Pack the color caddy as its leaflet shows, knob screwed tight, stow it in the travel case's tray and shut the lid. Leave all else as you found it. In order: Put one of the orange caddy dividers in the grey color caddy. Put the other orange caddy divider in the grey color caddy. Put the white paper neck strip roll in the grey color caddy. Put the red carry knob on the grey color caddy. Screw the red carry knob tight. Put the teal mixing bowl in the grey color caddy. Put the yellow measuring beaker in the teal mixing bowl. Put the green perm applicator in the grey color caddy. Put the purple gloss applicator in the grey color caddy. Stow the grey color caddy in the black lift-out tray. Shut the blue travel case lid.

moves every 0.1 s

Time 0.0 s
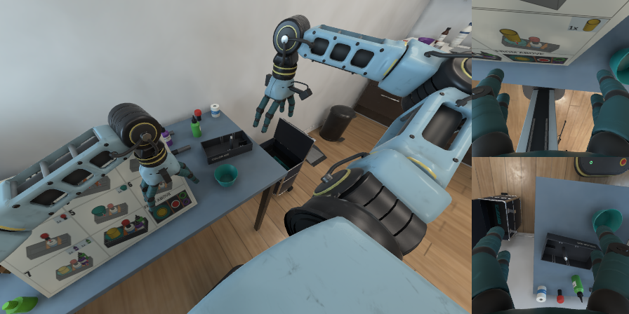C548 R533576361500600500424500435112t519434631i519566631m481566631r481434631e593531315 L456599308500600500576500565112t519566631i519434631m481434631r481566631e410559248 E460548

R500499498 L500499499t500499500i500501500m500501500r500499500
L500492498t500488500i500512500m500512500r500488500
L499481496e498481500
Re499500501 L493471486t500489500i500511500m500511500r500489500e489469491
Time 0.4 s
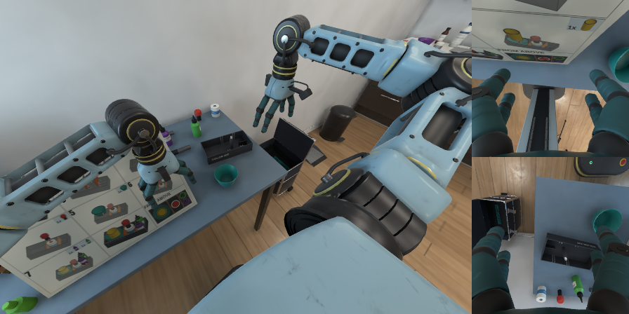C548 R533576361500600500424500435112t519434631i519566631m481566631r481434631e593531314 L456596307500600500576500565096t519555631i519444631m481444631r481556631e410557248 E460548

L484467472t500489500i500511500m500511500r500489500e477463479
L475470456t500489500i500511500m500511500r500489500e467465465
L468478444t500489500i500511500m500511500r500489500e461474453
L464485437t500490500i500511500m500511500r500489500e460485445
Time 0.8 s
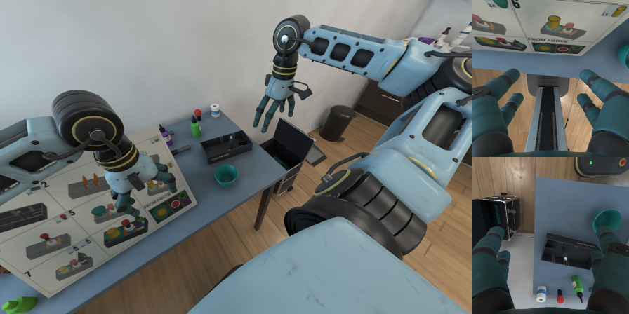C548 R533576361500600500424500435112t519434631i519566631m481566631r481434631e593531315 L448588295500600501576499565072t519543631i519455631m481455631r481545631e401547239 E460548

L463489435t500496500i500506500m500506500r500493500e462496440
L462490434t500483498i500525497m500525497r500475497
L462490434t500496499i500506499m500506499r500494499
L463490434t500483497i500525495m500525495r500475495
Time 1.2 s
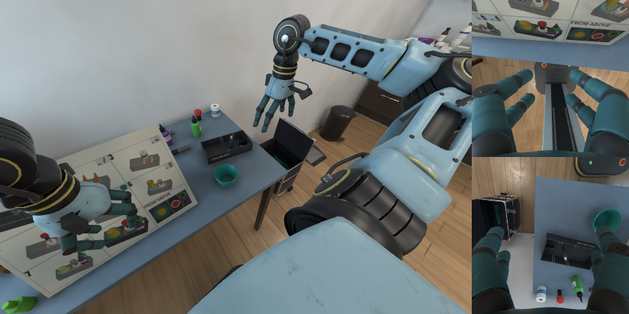C548 R533576361500600500424500435112t519434631i519566631m481566631r481434631e593531315 L437584275500600501576499565045t519532630i519470630m481470630r481530630e390545219 E460548

L463491433t500507501i500491501m500491501r500509501
L462491433t500507501i500491501m500491501
L462491433
L462491434r500508500
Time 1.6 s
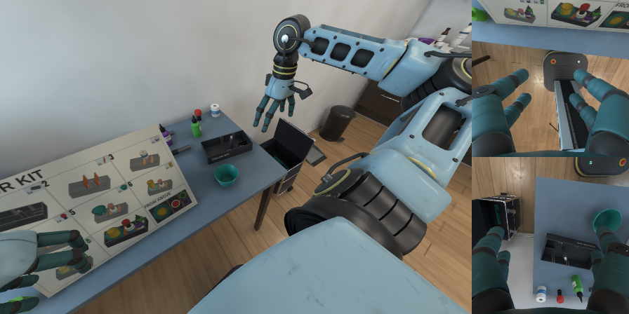C548 R533576361500600500424500435112t519434631i519566631m481566631r481434631e593532315 L425581254500600501576499565057t519537631i519464631m481464631r481536631e385547195 E460548

L463491434m500497500
L463491434
L463491433i500499500
L463491433
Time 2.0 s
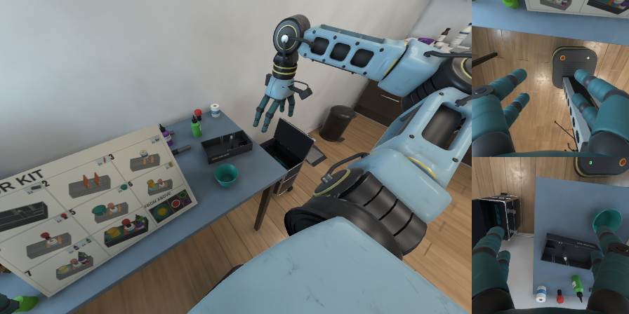C548 R533576361500600500424500435112t519434631i519566631m481566631r481434631e593532315 L413578234500600501576499565059t519538631i519463631m481463631r481538631e391548168 E460548

L463491433
L463491434
L463491434
L463490434e556501451
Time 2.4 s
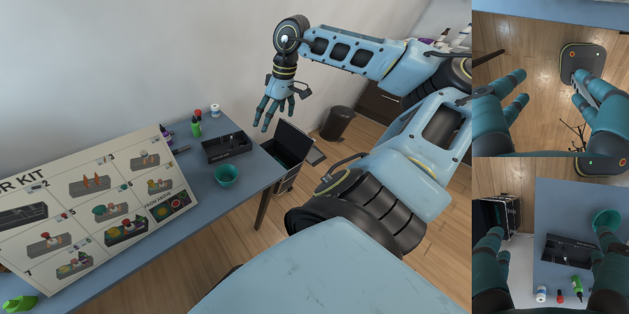C548 R533576361500600500424500435112t519434631i519566631m481566631r481434631e593532315 L402576214501600501576499565059t519538631i519462631m481462631r481538631e407550146 E460548

L463490434e557493459
L464491434e557483467
L465491436e554474475
L471495446e546472483
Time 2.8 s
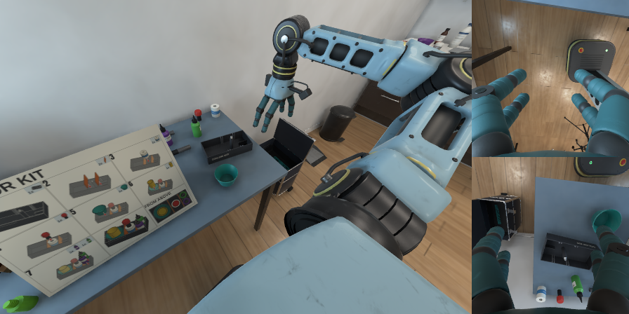C548 R533576361500600500424500435112t519434631i519566631m481566631r481434631e593532316 L390573195501600501576498565059t519538631i519462631m481462631r481538631e425547134 E460548

L478502460e536473490
L487506475e523482495
L493506487e514489497
hold
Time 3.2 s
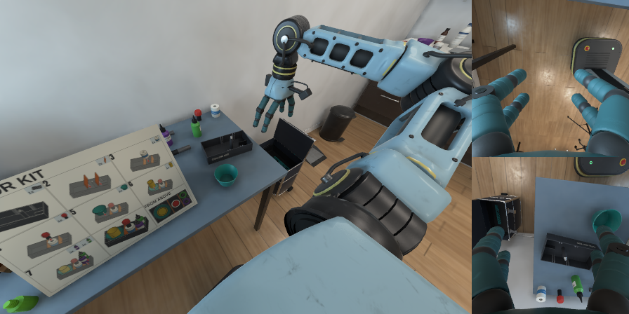C548 R533576361500600500424500435112t519434631i519566631m481566631r481434631e593532316 L386575187500600500576499565059t519538631i519462631m481462631r481538631e434540131 E460548

hold
hold
hold
E503500
E519500
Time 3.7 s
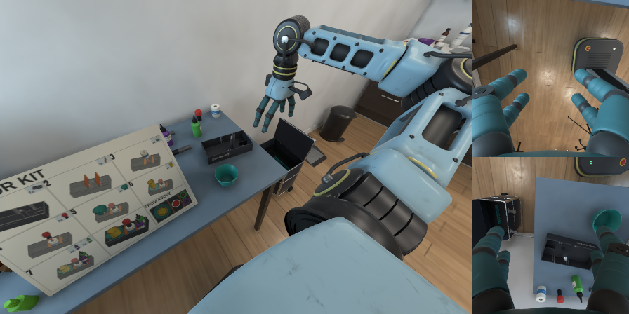C548 R534576361500600500423500436112t519434631i519566631m481566631r481434631e594532315 L385575187500600500577500564059t519538631i519462631m481462631r481538631e434540132 E460548

E547500
E582500
E613499
E634499
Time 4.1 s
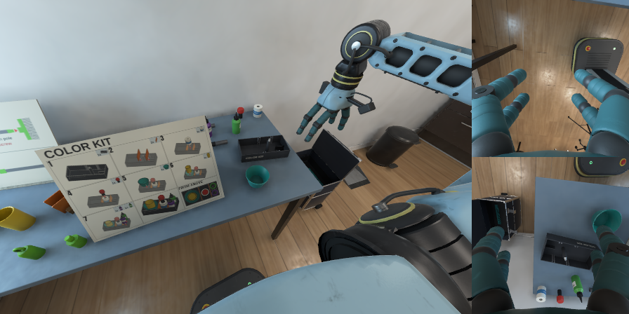C548 R575576343500600500406500465112t519434631i519566631m481566631r481434631e616532280 L378575228500600500594500535059t519538631i519462631m481462631r481538631e405540160 E480548

E642499
E635499
E615500
E583500
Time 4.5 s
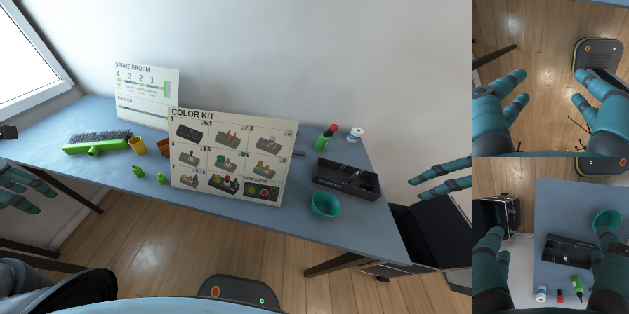C548 R623576288500600500402500519112t519434631i519566631m481566631r481434631e625532212 L395575294500600500598500481059t519538631i519462631m481462631r481538631e382540221 E511548

hold
hold
hold
hold
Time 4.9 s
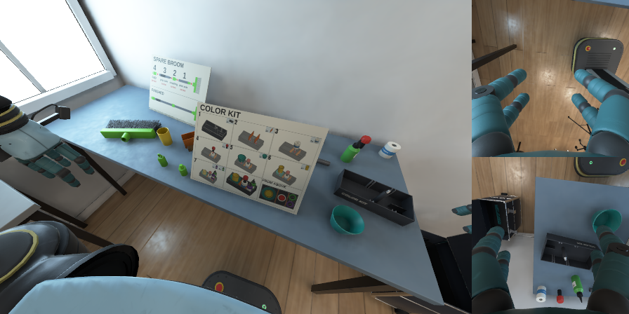C548 R629576274500600500405500530112t519434631i519566631m481566631r481434631e622532198 L403575306500600500595500470059t519538631i519462631m481462631r481538631e382540235 E518548

hold
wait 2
L506503510500503500500t500491500i500509500m500509500r500490500e500489509
L512507521500506500500t500488500i500512500m500512500r500488500e498487522
L522513537500510500500t500488500i500512500m500512500r500488500e494492542
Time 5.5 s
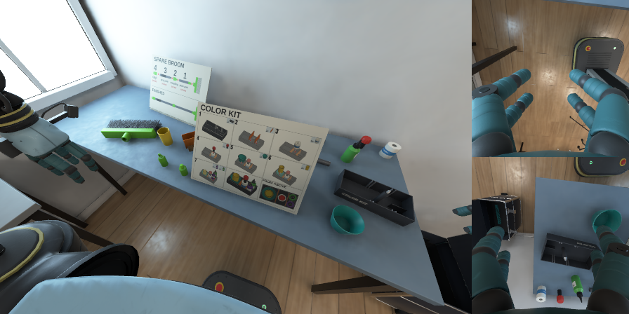C548 R629576274500600500405500530112t519434631i519566631m481566631r481434631e622532199 L405576310500600500594500466043t519529631i519470631m481470631r481530631e382538238 E518548

L528518548500513500500t500497499i500505499m500505499r500495499e492503558
R500500500 L534522557501516500500t500485496i500522493m500522493r500478494e494514572
L536523560501517500500t500496499i500507499m500507499r500494499
L537524562501518499500t500484495i500523492m500523492r500477492
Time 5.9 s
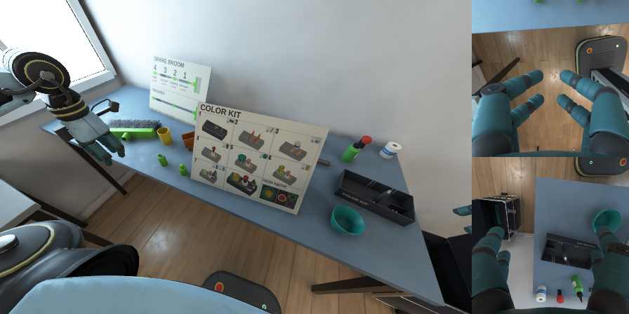C548 R629576274500600500405500530112t519434631i519566631m481566631r481434631e622532198 L413582324499600499588500453019t519519629i519484628m481484628r481517629e380540258 E518548

L538523562501518499500t500504502i500493503m500493503r500506503
L538524562501518499500r500507503
L538524561502518500500
L538524561502517500500e536536567
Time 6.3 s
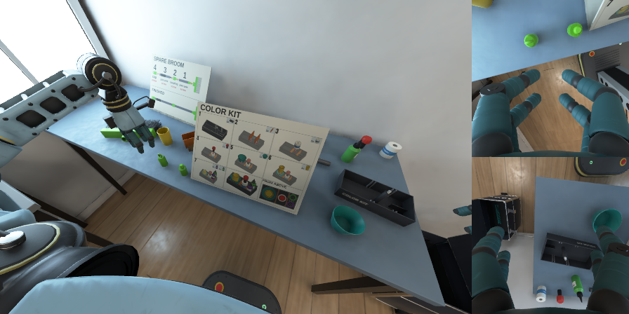C548 R629576273500600500405500530112t519434631i519566631m481566631r481434631e622532198 L425589344501600499578499437026t519522631i519479631m481480631r481520631e385552282 E518548

L539523562502517500500
L539522562502518501500
L539522562502518501500
L538523562502518501500
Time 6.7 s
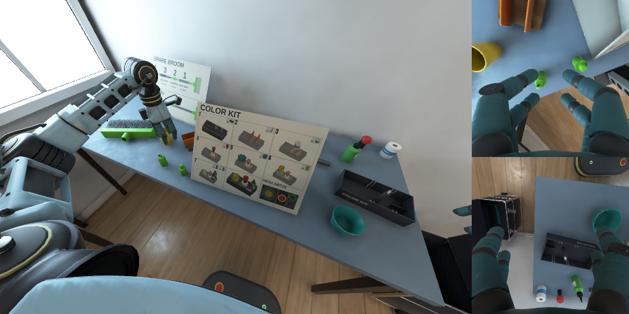C548 R629576273500600500405500530112t519434631i519566631m481566631r481434631e622532198 L437597364501600498564498423030t519523631i519477631m481477631r481522631e399562301 E518548

L538523561502518501500
L536523559502517501500
L533524555502516501500
L525525541503512501500
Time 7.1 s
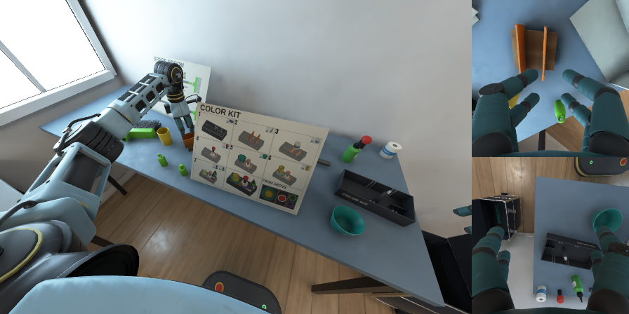C548 R629576273500600500405500530112t519434631i519566631m481566631r481434631e622532197 L449605385501600498547498412030t519523631i519477631m481477631r481523631e419563314 E518548

L515525525503508501500
L506518511
hold
hold
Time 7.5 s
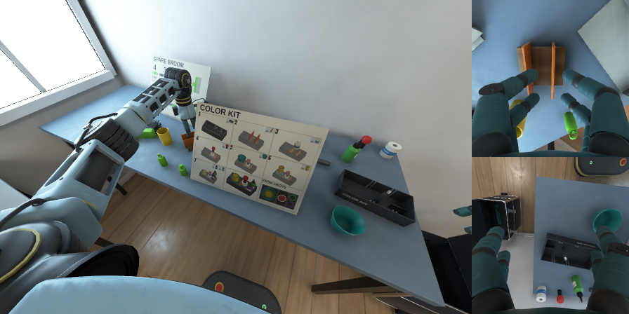C548 R629576273500600500405500530112t519434631i519566631m481566631r481434631e622532197 L452611389500600499543499410030t519523631i519477631m481477631r481523631e427564317 E518548

hold
hold
L500505497t500495500i500505500m500505500r500494500
L500511494
L500519494t500495500i500506500m500506500
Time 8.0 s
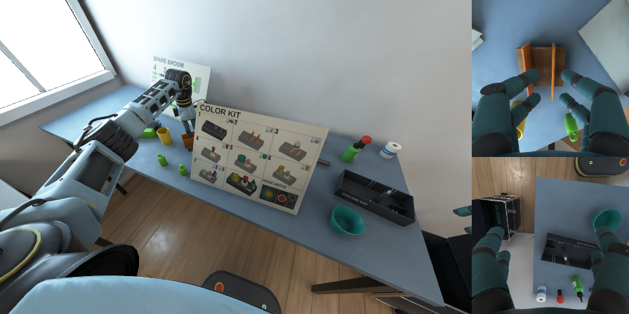C548 R629576273500600500405500530112t519434631i519566631m481566631r481434631e622532197 L452612389500600500543500410026t519521631i519479631m481479631r481521631e426565317 E518548

L500525495t500498499i500503499m500503499r500497499
L500525497t500495498i500509497m500509497r500492497
L499523498t500498500i500504499m500504499r500496499
L499515499t500495499i500509497m500509497r500491497
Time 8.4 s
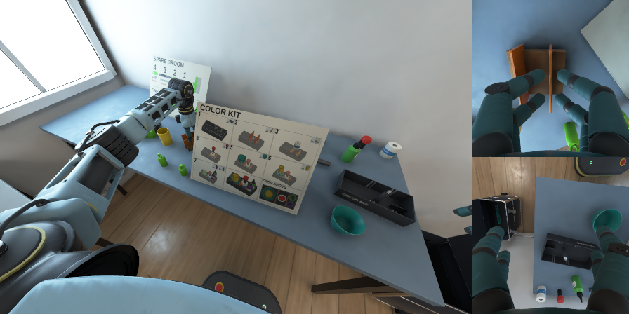C548 R629576273500600500405500530112t519434631i519566631m481566631r481434631e622532197 L452620388500600500543500410012t519515630i519486630m481487630r481513630e425568316 E518548

Lt500492498i500512496m500512496r500488496
Lt500501501i500497502m500497502r500504502
Lt500499502i500499503m500494503r500505503
Lt500503502i500497502m500497502r500502502
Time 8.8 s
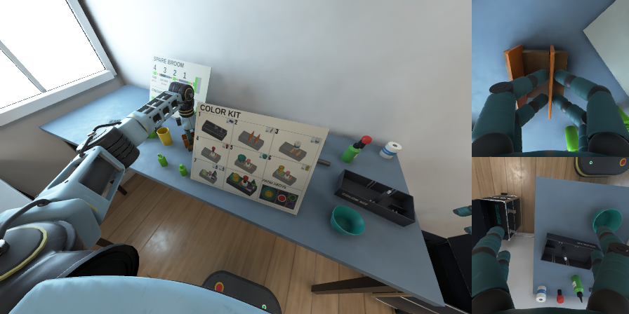C548 R629576273500600500405500530112t519434631i519566631m481566631r481434631e622532197 L452622388500600500543500410005t519512630i519491629m481490629r481510629e425569316 E518548

Lt500496499i500506498m500507498r500492498
Lt500491496i500514494m500516494r500484494
Lt500495500i500503501m500504501r500496501
Lt500502501i500497502m500498501r500502501
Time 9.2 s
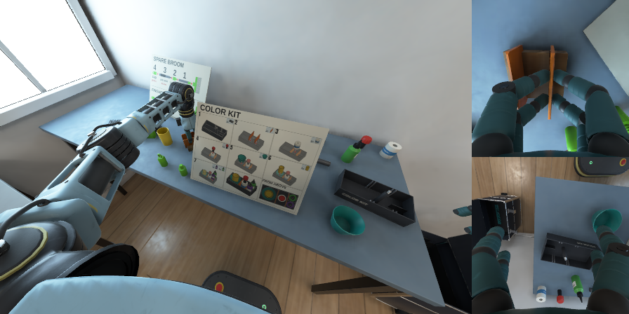C548 R629576273500600500405500530112t519434631i519566631m481566631r481434631e622532197 L452622388500600500543500410000t519509630i519493629m481492630r481508630e425569316 E518548

Lt500499499i500503499m500504498r500495498
Lt500494497i500511494m500511494r500488494
Lt500491496i500514493m500514493r500486493
Li500512494
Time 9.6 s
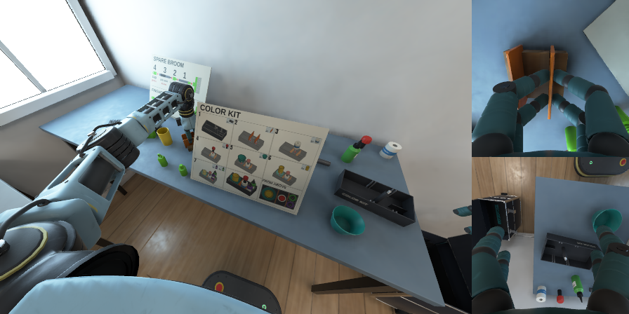C548 R629576273500600500405500530112t519434631i519566631m481566631r481434631e622532197 L452622388500600500543500410000t519509630i519493630m481492630r481507630e425569316 E518548

hold
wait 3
L499499498
hold
hold
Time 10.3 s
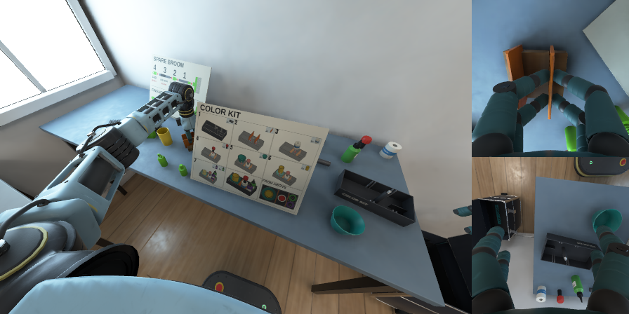C548 R629576273500600500405500530112t519434631i519566631m481566631r481434631e622532197 L452622388500600500543500410000t519509630i519493630m481492630r481507630e425569316 E518548

hold
L499490499
L499481499
L499469499
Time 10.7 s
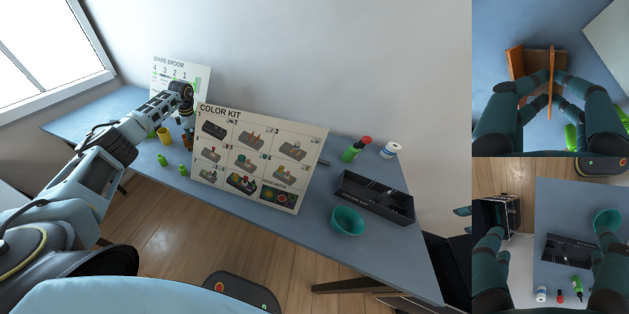C548 R629576273500600500405500530112t519434631i519566631m481566631r481434631e622532197 L452620388500600500543500410000t519509630i519493630m481492630r481507630e425568316 E518548

L499463498
L500464498499500499500
L500471499
L500481499
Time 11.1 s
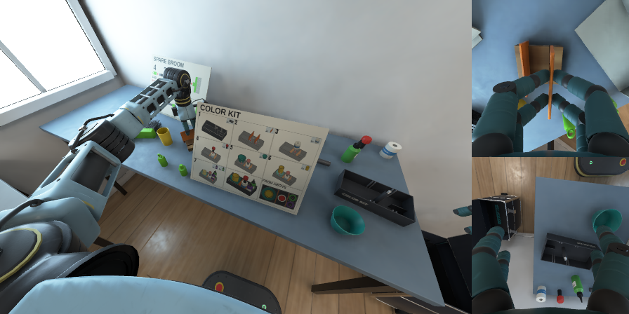C548 R629576273500600500405500530112t519434631i519566631m481566631r481434631e622532197 L452610388500600500543500410000t519509630i519493630m481492630r481507630e424564317 E518548

hold
hold
hold
hold
L499499499
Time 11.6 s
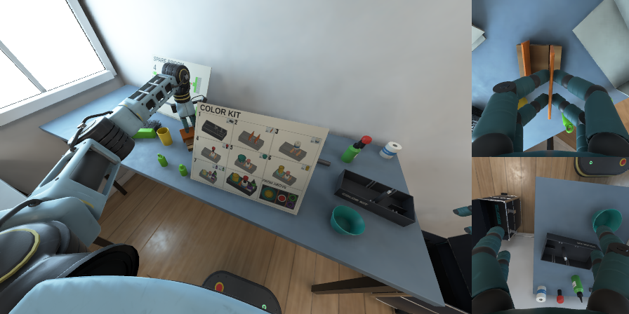C548 R629576273500600500405500530112t519434631i519566631m481566631r481434631e622532197 L452607388501600499543499410000t519509630i519493630m481492630r481507630e425563317 E518548

R499496499e500496501 L499496499e502497500
R499490499e500490501 L499490499e502492500
R499483498e500482501 L499483499e502484500
R499475498e500476501 L500475499e501476500
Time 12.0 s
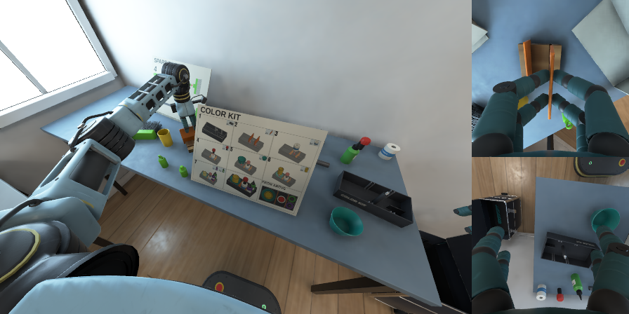C548 R629576273500600500405500530112t519434631i519566631m481566631r481434631e622532197 L452607388501600499543499410000t519509630i519493630m481492630r481507630e425564317 E518548

R499468498e500472501 L500468499e502471501
R500466499e500471502 L499466499e502470501
R500468499e500471502 L499468499e502471501
R500472499e500473501 L499472499e501473500
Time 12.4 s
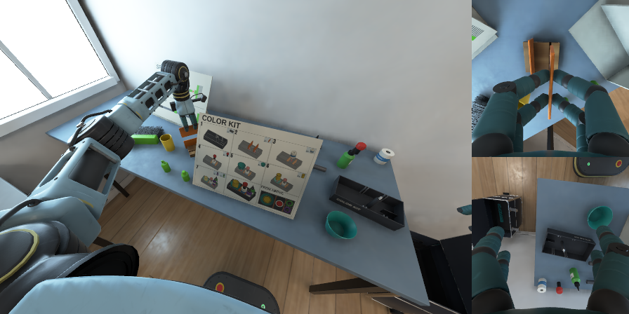C548 R629574273500600500405500530112t519434631i519566631m481566631r481434631e622531198 L452605388501600500543499410000t519509630i519493630m481492630r481507630e425562317 E518548

R499474498e500474501 L500474499e501474500
R499475498e500475501 L499475499e501475500
R499475498e501475501 L499475499e502476500
R499474499e501474501 L499474499e502474500
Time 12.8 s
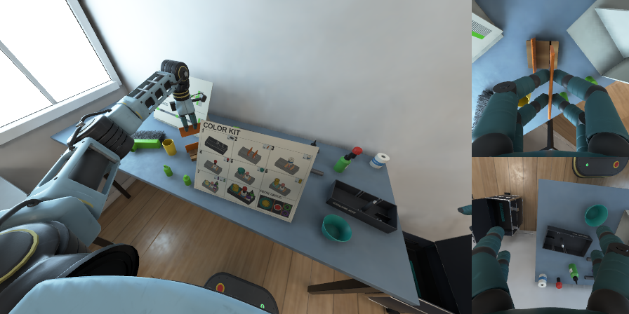C548 R629574273500600500405500530112t519434631i519566631m481566631r481434631e622531198 L452605388501600500543499410000t519509630i519493630m481492630r481507630e425562317 E518548

R499473499e501473501 L500473499e502473500
R499473499e500472501 L500472499e501472500
R500473498e500473501 L500473498i500510495r500486493e501474500
R500473498e500473501 L499473498e501474500
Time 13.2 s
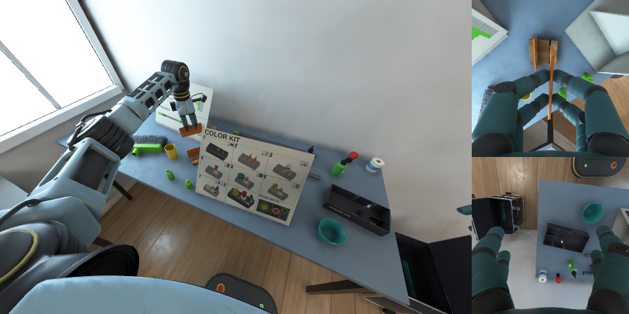C548 R629574273500600500405500530112t519434631i519566631m481566631r481434631e622532198 L452605388501600500543499410000t519509630i519493630m481492630r481507630e425563317 E518548

R499473498e501473501 L499473498e502474500
R499473499e501472501 L499472499e502472500
R499475499e501473501 L500475499e502472500
R499480498e501477501 L500480499e501477500
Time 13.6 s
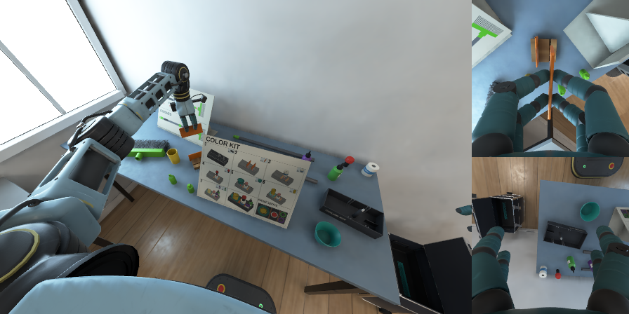C548 R629575273500600500405500530112t519434631i519566631m481566631r481434631e622532198 L452606388501600500543499410000t519509630i519493630m481492630r481507630e425563317 E518548

R499488498e501485500 Le501485500
hold
hold
hold
hold
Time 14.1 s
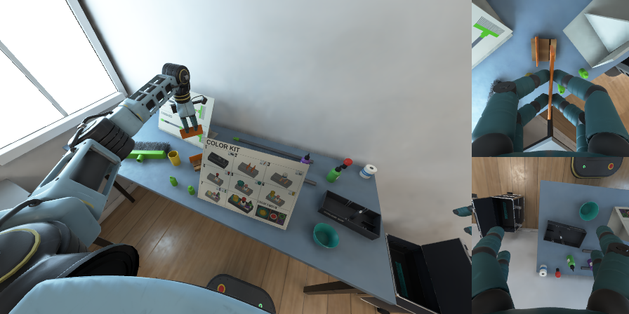C548 R629576273500600500405500530112t519434631i519566631m481566631r481434631e622532197 L452607388501600499543499410000t519509630i519493630m481492630r481507630e425563317 E518548

B501499497
B505497488
B512494474
B519491459
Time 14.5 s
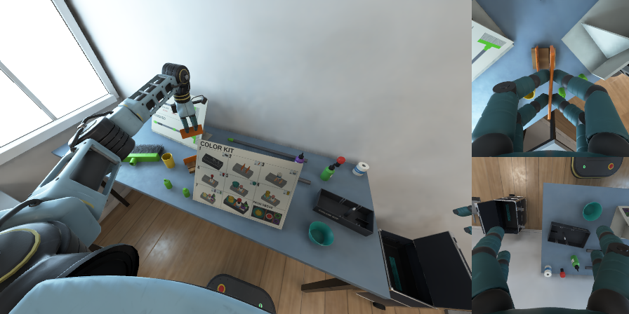C548 R629576273500600500405500530112t519434631i519566631m481566631r481434631e623532199 L452607388501600500543499410000t519509630i519493630m481492630r481507630e424563316 E518548

B524488446
B528485435
B531483428
L500497497 B532483425
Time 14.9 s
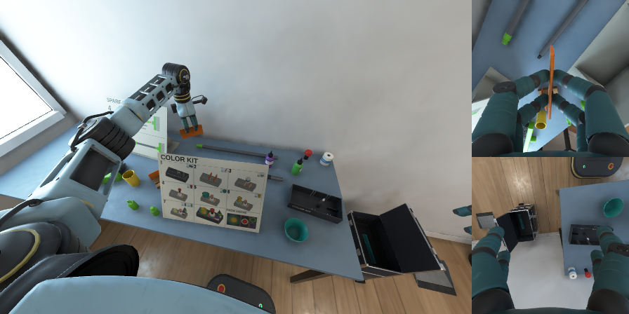C548 R629576273500600500405500530112t519434631i519566631m481566631r481434631e621532199 L452607388501600499543499410000t519508630i519493630m481492630r481507630e421563313 E518548

B532483425
B531483428
B529484434
B525487443
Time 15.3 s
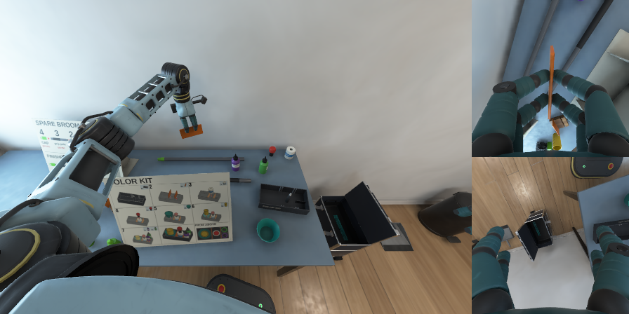C548 R629576273500600500405500530112t519434631i519566631m481566631r481434631e622532197 L452607388501600499543499410000t519508630i519493630m481492630r481507630e424563316 E518548

B520490455
B514493469
B507496485
hold
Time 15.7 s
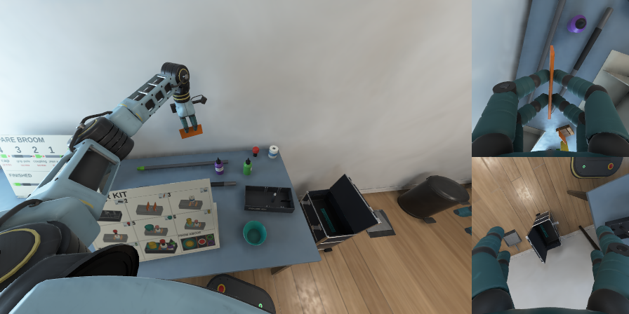C548 R628576273500600500405500530112t519434631i519566631m481566631r481434631e621532196 L451607387500600499543499410000t519508630i519493630m481492630r481507630e423563316 E518548

hold
hold
hold
hold
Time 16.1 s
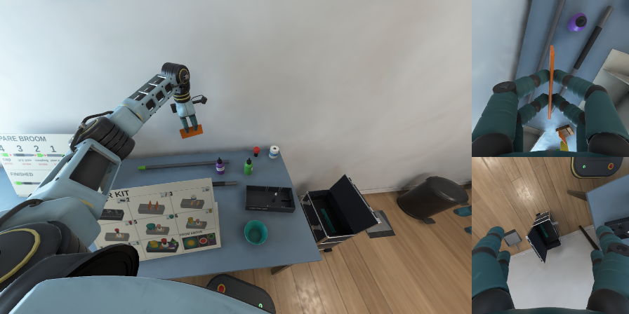C548 R629576273500600500405500530112t519434631i519566631m481566631r481434631e622532197 L452607388501600499543499410000t519508630i519493630m481492630r481507630e425563317 E518548

hold
hold
hold
hold
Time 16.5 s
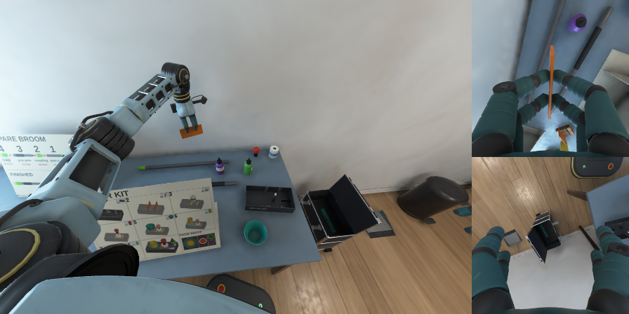C548 R629576273500600500405500530112t519434631i519566631m481566631r481434631e622532197 L452607388501600500543499410000t519508630i519493630m481492630r481507630e425563317 E518548

hold
hold
L509503493500497500500
L519506487500493500500
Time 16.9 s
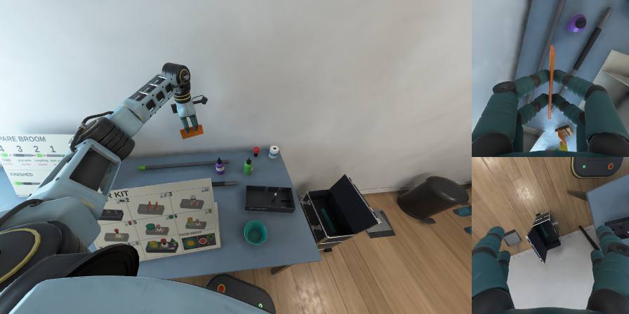C548 R629576273500600500405500530112t519434631i519566631m481566631r481434631e622532197 L453607387501600499544499410000t519508630i519493630m481492630r481507630e425563317 E518548

L532511478500488500500
L543514472500485500500
L550518467500482500500
L555519464500480500500
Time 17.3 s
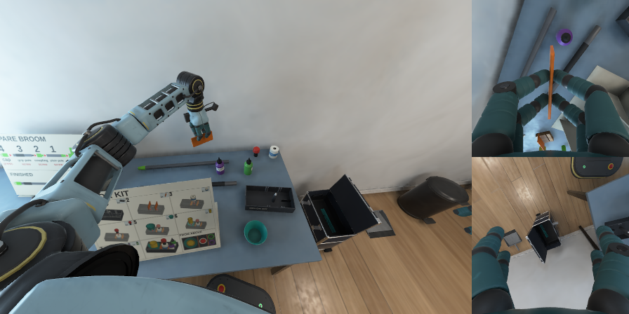C548 R629576273500600500405500530112t519434631i519566631m481566631r481434631e622532197 L466612379500600500558500419000t519508630i519493630m481492630r481507630e424567316 E518548

L556520463500480499500
L557520463500480499500
L557520463499480499500
L557519463499479499500
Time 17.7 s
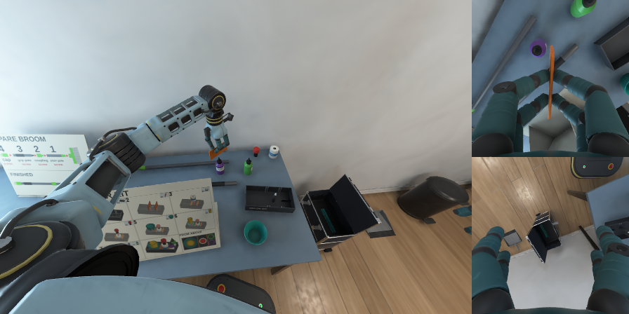C548 R629576273500600500405500530112t519434631i519566631m481566631r481434631e622532197 L485619368500600500575500434000t519508630i519493630m481492630r481507630e428573315 E518548

L557519463499479500500
L557519463500479500500
L557520463500480500500e535519498
L557520464500480499500e537519496
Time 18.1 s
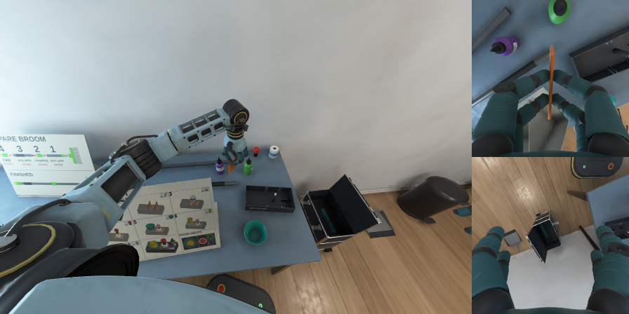C548 R629576273500600500405500530112t519434631i519566631m481566631r481434631e622532197 L503625357499600500588500452000t519508630i519493630m481492630r481507630e437578316 E518548

L556520463500480499500e540518495
L556519463500479499500e542515494
L556520463500479500500e544514491
L556520464500480500500
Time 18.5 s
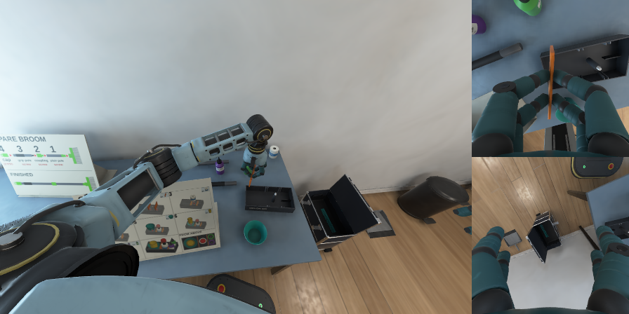C548 R629576273500600500405500530112t519434631i519566631m481566631r481434631e622532197 L519631347500600500596500471000t519508630i519493630m481492630r481507630e450583314 E518548

L553521465501481499500
L548521468501483499500
L535523477501487499500
L520522486
